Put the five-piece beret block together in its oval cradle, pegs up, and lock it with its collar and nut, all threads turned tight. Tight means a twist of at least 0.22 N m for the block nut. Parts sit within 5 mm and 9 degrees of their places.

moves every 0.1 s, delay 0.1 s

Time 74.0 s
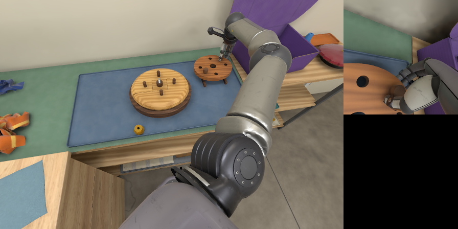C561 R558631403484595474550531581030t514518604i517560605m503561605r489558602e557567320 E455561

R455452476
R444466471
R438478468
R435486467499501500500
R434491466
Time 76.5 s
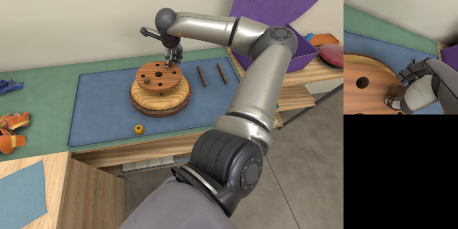C561 R494615371483595474551531580030t512517604i517560605m503561605r490558602e553558322 E455561

R500505499
R500505499
R500505499
R499506499
R499506499
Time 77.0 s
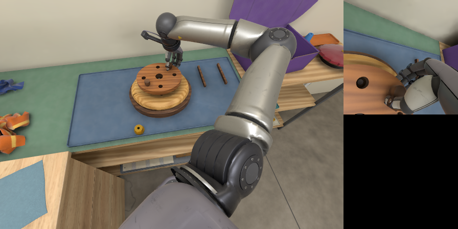C561 R494618372483595474551531580030t512517604i517560605m503561605r490558602e553559322 E455561

R499506499
R500505499
R500505499
R500506499
R500507498501500500500
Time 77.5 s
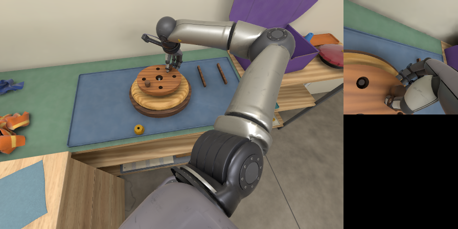C561 R494621372482595474551532580030t512518604i517560605m504561605r490558603e553559322 E455561

R499508498t500519495i500488497m500493498
R499508498
R499508498
R499507498
R499506498
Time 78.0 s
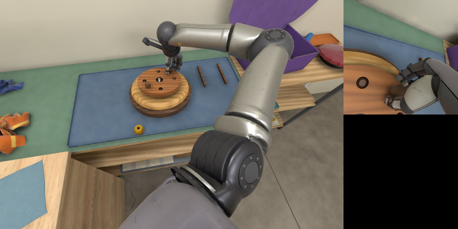C561 R494624372482595475551531580029t512518604i517560605m503560605r490558602e552559322 E455561

R499505498
R499503498
hold
hold
R500500498t501511498i500494499m500497499r500498500
R500497499t500501500i500499500m500499500r500499500
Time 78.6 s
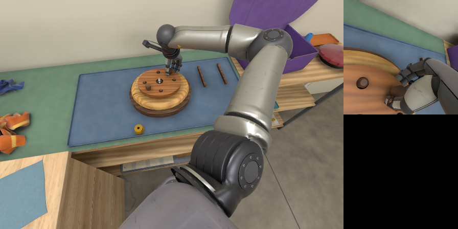C561 R494625372483595476551530581029t512517604i517559605m503560604r490557602e552559323 E455561

R502488501t500499500i500501500m500501500r500501500
R503476503t500498500i500503500m500503500r500503500
R503460502501502500500t500498500i500504500m500504500r500505500
R499452495501504498500t500494499i500507500m500507500r500511500
R489461478502507496500i500507500m500507500r500510500
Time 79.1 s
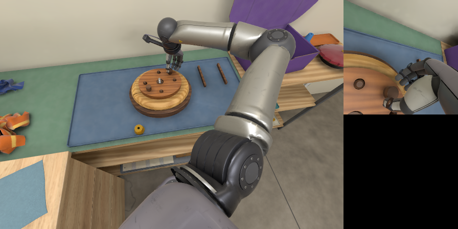C561 R495617373482595476552530580037t512513605i517563605m503563605r490561602e554558322 E455561

R478478460503509494500t500496500
R470496448504511493500i500503500
R467506443505511493500m500501501r500501500
R467511442505511493500t501500500
R467513442505511494500e459481509
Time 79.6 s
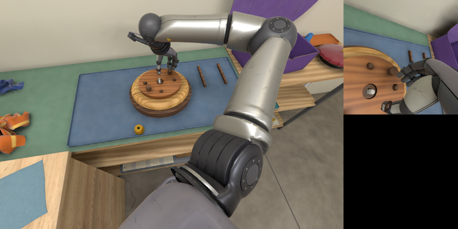C561 R487610358487597482563522574048t512508604i517570605m503570605r490570602e549552323 E455561

R467514442505512494500
R466514442505512495500
R466513442505512495500
R466513442505511495500
R467514442505511495500
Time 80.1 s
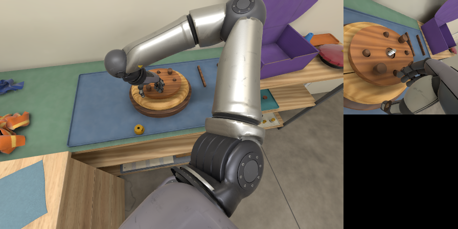C561 R473616334493599492576510564049t513508604i517570605m503570606r490570602e528544326 E455561

R469517445505511495500
R474524454504509497500
R481530467503507498500
R489531480
R495525491
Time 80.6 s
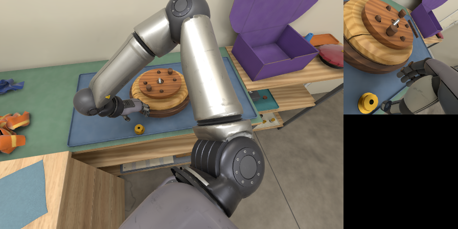C561 R462625314499600499585501553049t513508604i517570605m503570606r490570602e501543324 E455561

R498515496
R500507499
hold
hold
hold
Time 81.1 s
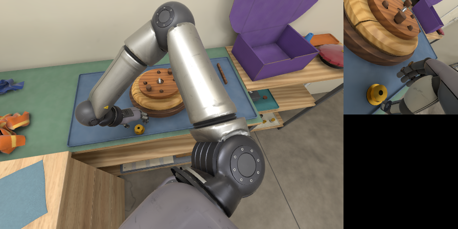C561 R460632312499600500586501552049t513508604i517570605m503570606r490570602e496546323 E455561

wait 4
R500500500
hold
hold
hold
R500509499
R501519498500500499500
R501528498e489519502
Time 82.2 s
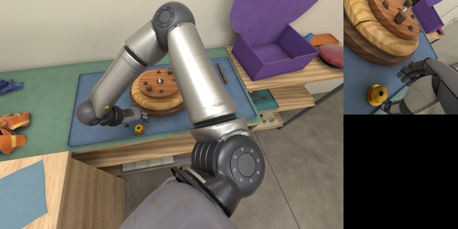C561 R460632312499600500586501552049t513508604i517570605m503570606r490570602e496547324 E455561

R500531499t500505500i500496500m500495500r500496500e489521502
R500528499i500495500r500495500
R500523499t500505500i500495500m500495499r500495500
R500514499t500504500i500495500m500494499r500495500
R500507499t500504500i500495500m500495500r500495500
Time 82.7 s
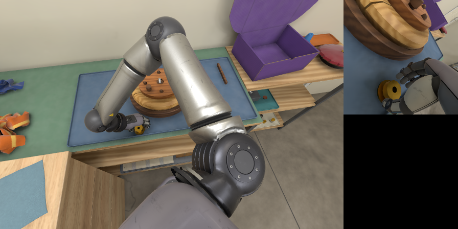C561 R461645312500600499586500552038t513513604i517565605m503564605r490565602e491555324 E455561

Rt500504500i500496500m500496500r500494500
Rt500504500i500496500m500496500r500494500
Rt500504500i500496500m500498500r500494500
Rt500504500i500501500m500501500r500494500
Ri500499500m500499500r500498500
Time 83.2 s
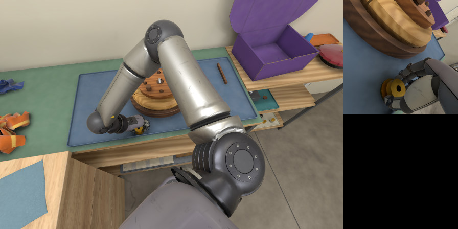C561 R461646312500600499586500552029t513518604i517560605m503560605r490557602e491555324 E455561

Rt500509498i500495499m500497499
Rt501514497i500491498m500494499
Ri500491498
R500492499t501515496i500490498m500493498r500498500
R500480499
R501463501500498500500
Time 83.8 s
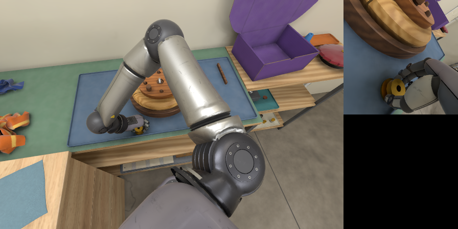C561 R461645312500600499586500552026t513520604i518559605m503559605r490554603e491555324 E455561

R503447505500495500500
R506438513500487500500
R511436523500478500500
R517442534500467499500
R522452544500458500500
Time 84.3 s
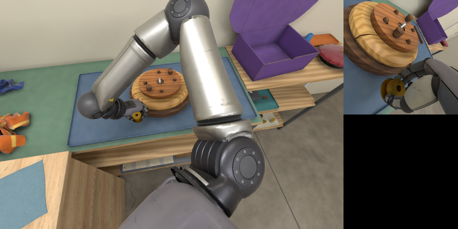C561 R463623318500600499576501565026t513520604i518559605m503559605r490553602e503543324 E455561

R525462552500451500500
R528472558501445500500e602521498
R529479560501443500500e606544492
R529484559502443500500e600567485
R526491555502447500500e584579479
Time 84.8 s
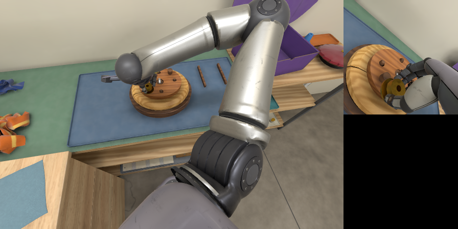C561 R475609343500600498504502600026t513520604i518559605m503559605r490553602e549549322 E455561

R522503549502453500500
R517515539502463500500
R511522524501476499500
R506521511
R502514503
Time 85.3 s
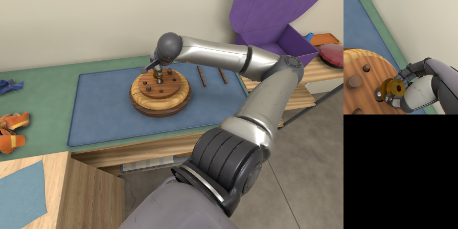C561 R482612358500600499457501590026t513520604i518559605m503559605r490553602e564571316 E455561

hold
hold
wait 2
R499500499501500500500
R498503499
R498505499502500500500
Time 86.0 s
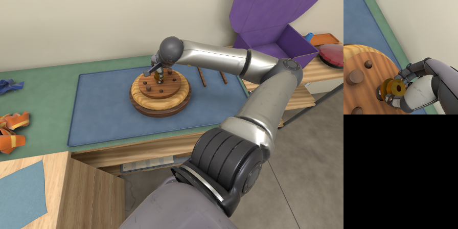C561 R482615358500600500456500590026t513520604i518559605m503559605r490553602e565573315 E455561

R498506499
R499506499
R499506499
R499506499
R499507499
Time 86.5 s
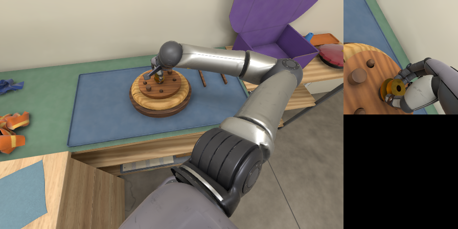C561 R482618358500600501456499590026t513520604i518559605m503559605r490553602e565573315 E455561

R500507499
R500506499
R500504499
hold
hold
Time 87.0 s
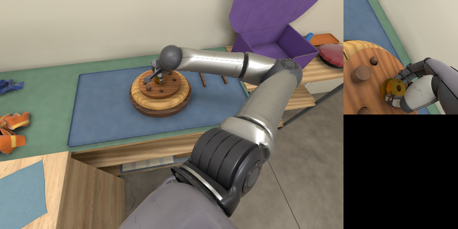C561 R482621358500600501456499590026t513520604i518559605m503559605r490553602e565574315 E455561

R499500500499514500500
R499499500499529501500e482467514
R499499500499547501500
R499499500500559501500e448445525
R499499501500567500500
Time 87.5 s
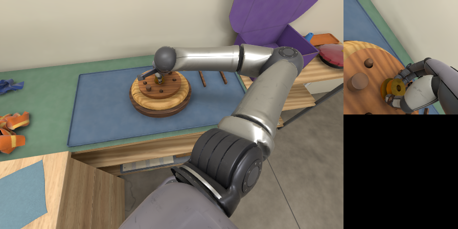C561 R482621358500600500481500598026t513520604i518559605m503559605r490553602e560565319 E455561

R499499501501570500500i498490497m501494498
R499499501501571500500
R499499500501571500500
R500499500500571500500
R500499499500571500500t504516496i500492498
